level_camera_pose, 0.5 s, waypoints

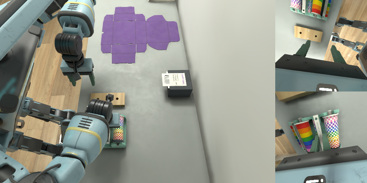R -134 809 310, -1 100 8, 100 0 2, 12. L -236 695 467, 1 100 -8, -100 0 -1, 69. Base. Camera 882, -1 85 52, 100 1 0
R467702327499600508600500502012 L441674367501600492400500499069 B500500500

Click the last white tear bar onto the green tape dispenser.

R467709327499600508600500502000
